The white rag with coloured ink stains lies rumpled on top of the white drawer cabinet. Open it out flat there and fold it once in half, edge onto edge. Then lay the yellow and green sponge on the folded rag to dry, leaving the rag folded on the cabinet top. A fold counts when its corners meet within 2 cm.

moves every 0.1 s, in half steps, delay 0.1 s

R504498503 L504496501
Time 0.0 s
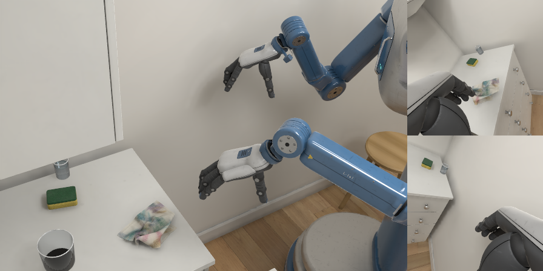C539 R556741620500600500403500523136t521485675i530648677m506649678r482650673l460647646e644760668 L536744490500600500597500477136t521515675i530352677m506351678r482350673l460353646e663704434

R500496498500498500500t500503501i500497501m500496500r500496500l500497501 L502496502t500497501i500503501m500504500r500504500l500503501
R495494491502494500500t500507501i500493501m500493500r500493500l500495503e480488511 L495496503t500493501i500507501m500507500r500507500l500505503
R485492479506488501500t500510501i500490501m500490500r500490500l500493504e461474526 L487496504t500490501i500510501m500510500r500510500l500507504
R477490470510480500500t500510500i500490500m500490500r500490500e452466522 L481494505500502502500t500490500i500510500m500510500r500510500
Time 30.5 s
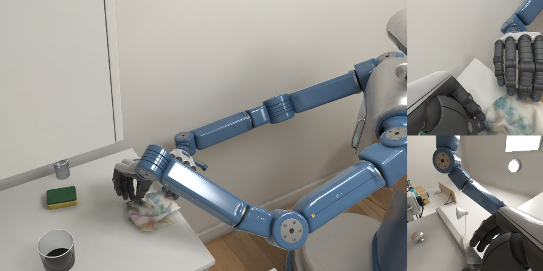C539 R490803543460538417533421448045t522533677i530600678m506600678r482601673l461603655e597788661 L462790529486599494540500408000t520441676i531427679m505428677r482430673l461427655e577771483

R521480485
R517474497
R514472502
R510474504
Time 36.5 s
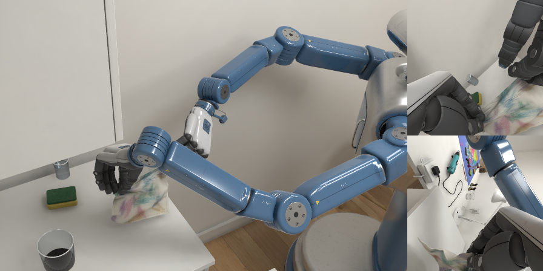C539 R489748520426562473532498405000t519559677i528574679m505570678r482570673l460573655e590710652 L454754501482598491559503419000t520441676i531427679m505428677r482430673l461427655e574749481

R506492501502500502500
hold
hold
R506496503
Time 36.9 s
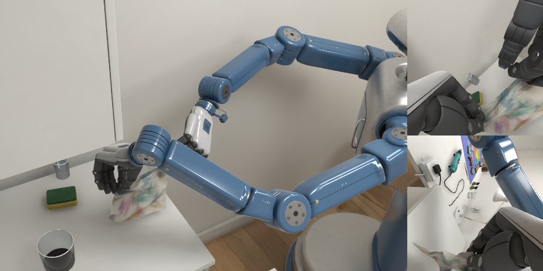C539 R489747520425561475532500405000t519559677i528574679m505571679r482570673l460573655e591709650 L453753501481598490559503419000t520441676i531427679m505428677r482430673l461427655e574749481

hold
hold
L502498502
hold
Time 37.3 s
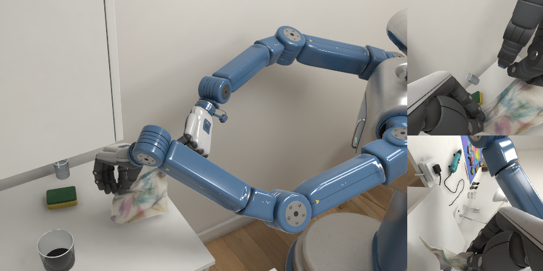C539 R489747519425561475532500405000t519559677i528574679m505571679r482570673l460573655e591709650 L453753501481598490559503419000t520441676i531427679m505428677r482430673l461427655e574749481

hold
hold
hold
hold
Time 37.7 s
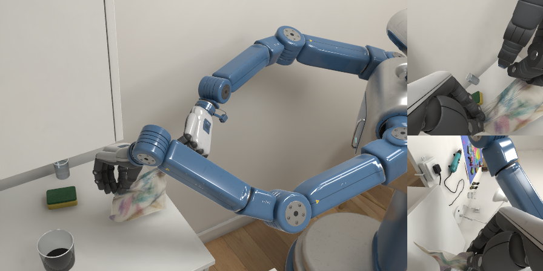C539 R489747520425561475532500405000t519559677i528574679m505571679r482570673l460573655e591709650 L453753501481598490559503419000t520441676i531427679m505428677r482430673l461427655e574748481

hold
hold
hold
hold
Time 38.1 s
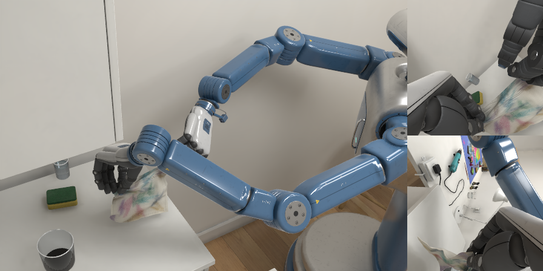C539 R489747520425561475532500405000t519559677i528574679m505571679r482570673l460573655e591709650 L453753501481598490559503419000t520441676i531427679m505428677r482430673l461427655e574748481

hold
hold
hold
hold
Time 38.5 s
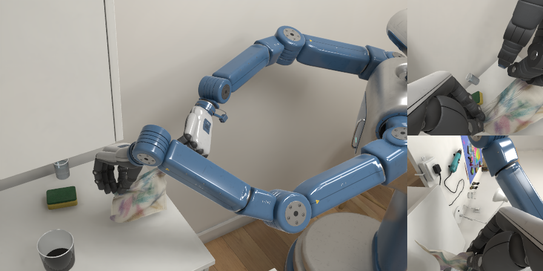C539 R489747520425561475532500405000t519559677i528574679m505571679r482570673l460573655e591709650 L453753501481598490559503419000t520441676i531427679m505428677r482430673l461427655e574748481

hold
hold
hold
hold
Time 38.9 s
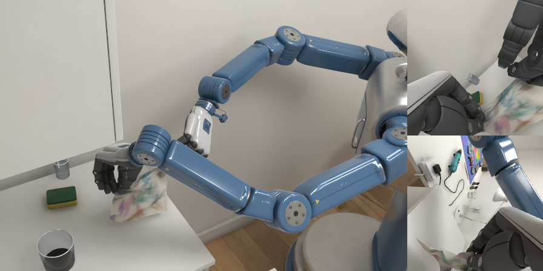C539 R489747520425561475532500405000t519559677i528574679m505571679r482570673l460573655e591709650 L453753501481598490559503419000t520441676i531427679m505428677r482430673l461427655e574748481

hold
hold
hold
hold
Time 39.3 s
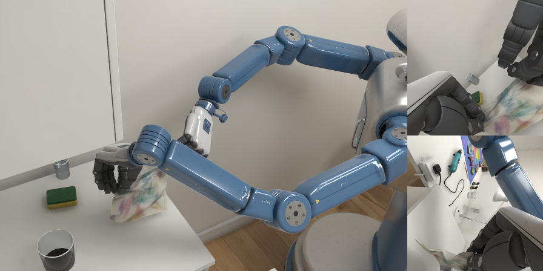C539 R489747520425561475532500405000t519559677i528574679m505571679r482570673l460573655e591709650 L453753501481598490559503419000t520441676i531427679m505428677r482430673l461427655e574748481

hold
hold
R508508501 L502510500
R506520503e493532493 L502524502
R500540512500502498500e490548500 L496544510
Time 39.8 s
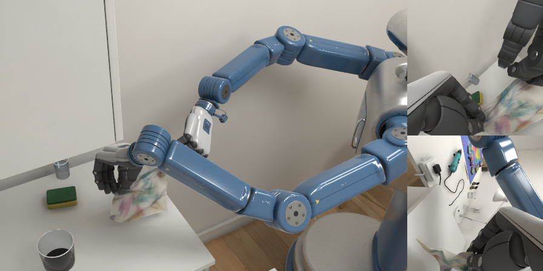C539 R489748520425561475532500405000t519559677i528574679m505571679r482570673l460573655e591709650 L453754501481598490559503419000t520441676i531427679m505428677r482430673l461427655e574749481

R492552525 L491556519500500502500
R485560542501502496500 L484562534
R478558557503504496500 L478558545
R473558564503504494500 L475552552499500504500
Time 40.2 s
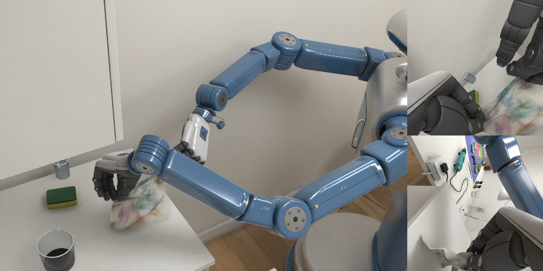C539 R486758524426563476531500405000t519559677i528574679m505571679r482570673l460573655e588717653 L451765504481598490559503419000t520441676i531427679m505428677r482430673l461427655e574755481

R473558564501504494500 L475552552
R473558564501504494500e493550517 L475550552497500504500
R473558564501504496500e493544515 L474548556
R472558566503504496500e495552515 L474544556499500504500
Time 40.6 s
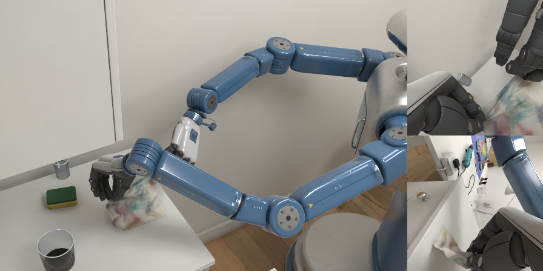C539 R480771536428566478528500404000t519559677i528575679m505571679r482570673l460573655e587725660 L445776515480597490559504419000t520441676i531427679m505428677r482430673l461427655e572760487

R470556568e496558513 L472544556
R470556566501504496500e500554512 L472542556499500504500
R470556566 L474542556
R473548560 L475536552
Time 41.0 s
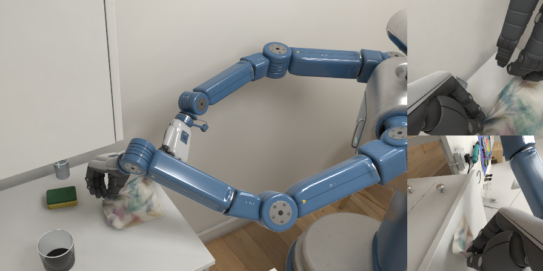C539 R472783549429567480526500404000t519559677i528575679m505571679r482570673l460573655e586734665 L439785527479597490559504419000t520441676i531427679m505428677r482430673l461427655e569763494

R478542557502502498500 L478534545
R481532552 L481528539
R484524546 L486524534
R490518535500502500500 L490518525
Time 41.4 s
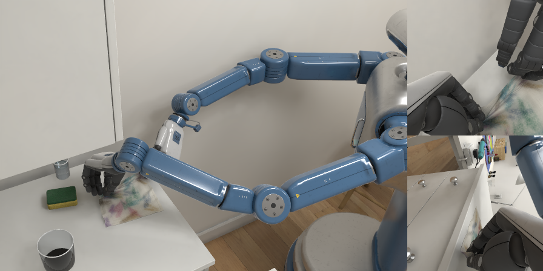C539 R466792560429568481526500403000t519559677i528575679m505571679r482570673l460573655e586742668 L434793537479597490559504419000t520441676i531427679m505428677r482430673l461427655e566764502

R496510524 L493512517
R502504513
hold
hold
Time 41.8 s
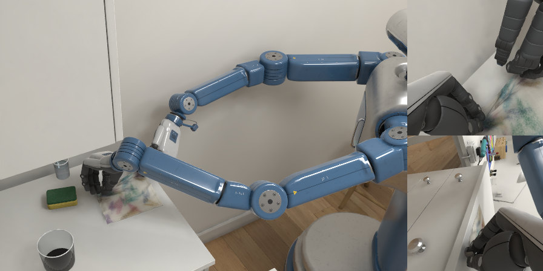C539 R464795565429568481525500403000t519559677i528575679m505571679r482570673l460573655e586745670 L432796541479597489559504419000t520441676i531427679m505428677r482430673l461427655e565765506

hold
R505498507t506532486i499478491 L502498500t505470487m501508497
R503498509t504519492i500491497m501499497r500507501l499507500 L500498502t504482492i498509496m501500499r499493501l498493501
R502498513t503495498i502508499m501512498r500514501l498518501 L499498506t502506498i499489500m500486500r500486500l496483501
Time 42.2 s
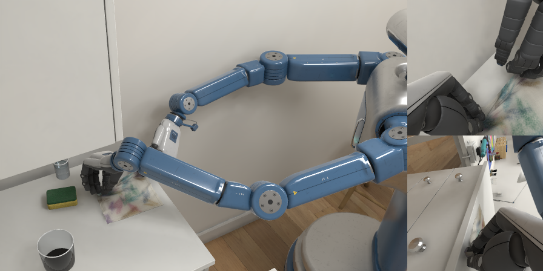C539 R464795565429568482525500403000t518560677i527575679m505572679r482570673l460573655e586745670 L432796541478597490559504419000t520441676i531427679m505428677r482429673l461427655e565765506

R502500513t503477500i503518499m501519500r500530502l500524500 L499498508t501523501i499478500m500482501r500470502l500473500
R502500514t503473501i501520500m500523500r500522500l501519499 L498498510t501527502i498476499m500478501r500478500l502481499
R500500512i501517499r500512498 L498498512i499484499r500489499l502490499
R498500510t500493500i501516499m500507500l501505500 L500498512t500506500i500495499m500493500r500498498l501496499
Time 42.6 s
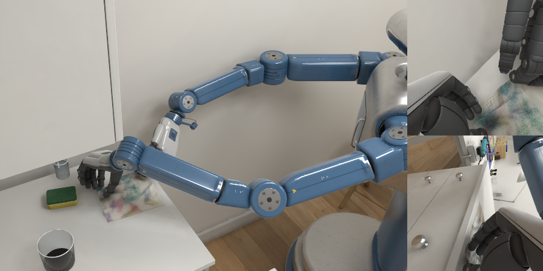C539 R463795568429568482525500403035t522537677i529592678m506595678r482598674l460598655e586745671 L431796542478597489559504419037t521463677i530404678m506406678r482402674l461401655e564764507

R498500510i501512498 L500498510l500498500
R501498508t500501500i501509500 L501496508
L501496506t501498500
R503490505i500501501e499494484 L501490504
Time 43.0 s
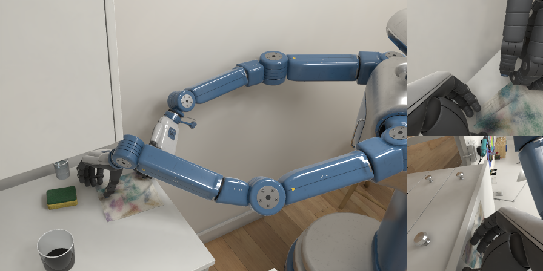C539 R462795569429568481525500403046t522534676i530604676m506598678r482599672l461602655e586746671 L430796544478597489559504419043t521466677i530402678m506402678r482401672l461398655e564763509

R504482501i500499501e499494482 L504480501
R505466495500498500500i500497501e498488475 L507464497
R511458486500496500500i500494501e499488471 L514452492500502498500e491466505
R520456467500492500500i500495500 L523446482503506494500
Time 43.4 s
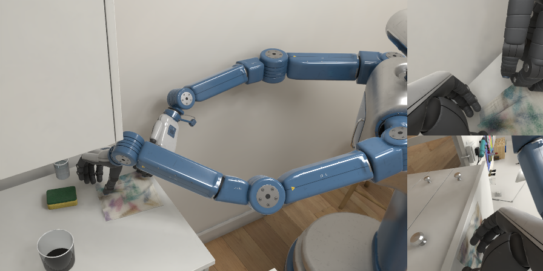C539 R462791568430568481526500403045t522535677i530603678m506598678r482599672l461602655e586743671 L430792543478597489559504419042t521465677i530402678m506402678r482401672l461398655e563762509

R532468447500490498500i500496500 L533446471506510491500
R536480433502486498500 L540456466506514489500
R534486433502486500500 L541464464504514487500
R527490448500490500500 L533470473504510489500
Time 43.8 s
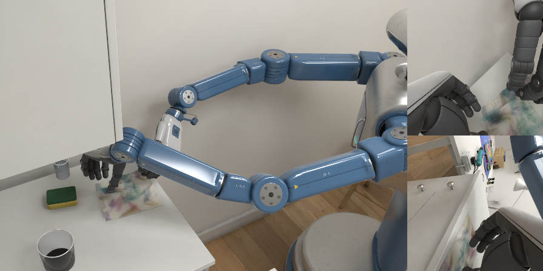C539 R468785556432569476534500406042t522535677i530598678m506598678r482599672l461602655e586740664 L437782537483598494552503415042t521465677i530402678m506402678r482401672l461398655e563756505

R520492469500494500500 L523480486503506492500
R510494490 L515490496
R506494499498498500500
L504498503498500498500
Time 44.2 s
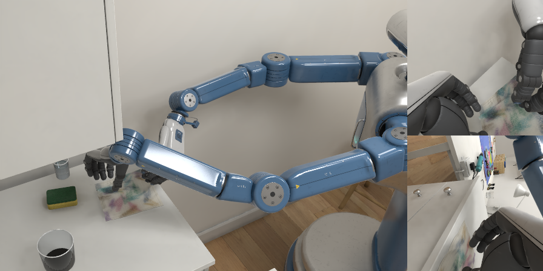C539 R471785550433569473538500407042t522535677i530598678m506598678r482599672l461602655e586740659 L441779534487599496549503413042t521465677i530402678m506402678r482401672l461398655e563753503

L504496503
hold
R506498503 L504498501
R508498503 L499504506500498502500
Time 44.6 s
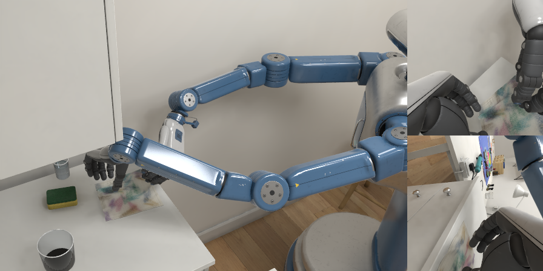C539 R471784550434569472538500408042t522535677i530598678m506598678r482599672l461602655e586741659 L441779534488599496549502413042t521465677i530402678m506402678r482401672l461398655e563752504

R509500506500500502500 L491510515499496504500
R515502509499498506500 L481522525497492506500
R518506513497498506500e500510524 L474532534497488508500
R522508514497498506500e503512531 L473540538496486510500
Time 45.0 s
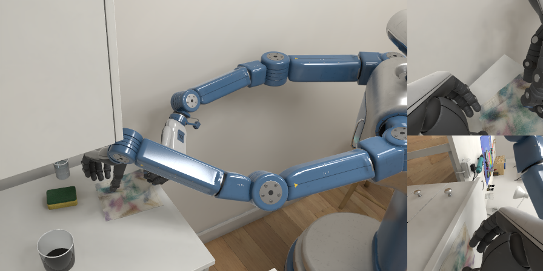C539 R473785551432568471539500408042t522535677i530598678m506598678r482599672l461602655e586741662 L437783537486599494553502415042t521465677i530402678m506402678r482401672l461398655e563754506

R522506512497498508500 L474540532496488510500
R523506508497496506500 L482536521497492508500
R521506510497498506500 L492532513499496506500
R517502509497498504500 L499528504
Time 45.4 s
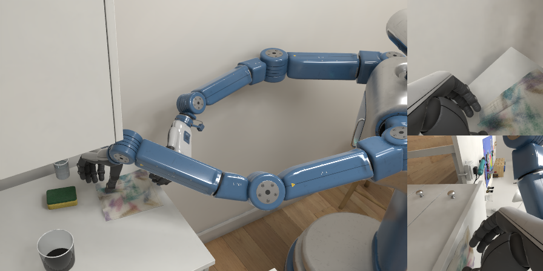C539 R476787553430564469540500409042t522535677i530598678m506598678r482599672l461602655e586743671 L432791543482598490559503419042t521465677i530402678m506402678r482401672l461398655e562758509

R515502507497498504500 L504524501
R511500506 L504514501
R507500505500498502500 L504508503t500502500i500499500m500498500r500498500l500498500
R506498501 L501504504t500503500i500498500m500497500
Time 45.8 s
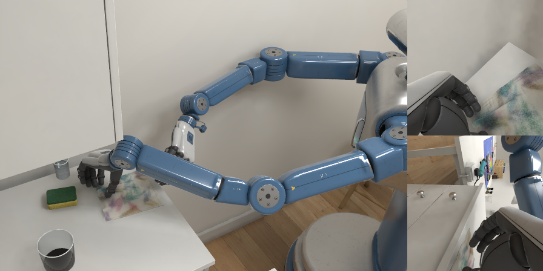C539 R479788554428562468541500409042t522535677i530598678m506598678r482599672l461602655e587744676 L431796543481598490559503419042t521465677i530402678m506402678r482401672l461398655e563762509

L501504506m500498500
L499504506t501506500i500496500m500496500r500496500l500496500
L499504506t501503500i500498500m500499500r500498500l500498500
L499504508500500500500t501506500i500496500m500496500r500496500l500495500
